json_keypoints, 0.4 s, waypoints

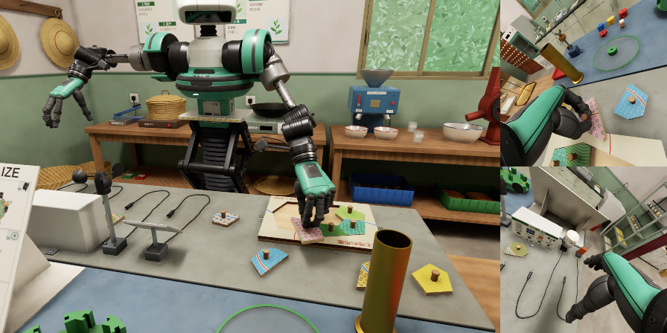R 431 -317 264, 1 1 -100, 98 -21 0, 96, tips 15 -12 123, 21 106 124, 4 106 125, -13 107 122, -28 104 102. L 562 459 90, 2 0 -100, -84 -54 -1, 6, tips 15 -34 124, 24 -53 126, 6 -57 125, -10 -41 63, -21 -40 57. Base. Camera 1165 493 445, -90 -26 -35, -27 96 -1
{"right": {"points": [429.9, -317.6, 384.3, 373.8, -305.1, 264.1, 487.3, -328.8, 264.5], "thumb": [15.0, -12.0, 123.1], "index": [21.1, 105.6, 124.2], "middle": [4.0, 106.3, 125.3], "ring": [-12.5, 106.7, 121.6], "little": [-28.1, 104.4, 102.2]}, "left": {"points": [559.8, 458.7, 209.9, 550.7, 451.8, 89.8, 572.6, 466.0, 90.1], "thumb": [15.1, -33.6, 124.1], "index": [24.2, -52.7, 125.6], "middle": [6.5, -56.8, 125.2], "ring": [-9.6, -40.6, 62.9], "little": [-20.9, -39.9, 56.6]}, "base": [0.0, 0.0, 0.000]}

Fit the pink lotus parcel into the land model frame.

{"right": {"points": [430.1, -317.8, 384.2, 374.0, -305.2, 264.0, 487.5, -329.0, 264.5]}, "left": {"points": [504.6, 433.6, 209.6, 501.3, 425.0, 89.4, 509.7, 446.5, 89.9], "thumb": [15.3, -36.0, 123.8], "index": [23.8, -51.4, 125.1], "middle": [6.4, -56.1, 124.5], "ring": [-10.0, -40.6, 63.4], "little": [-21.0, -39.9, 56.9]}}
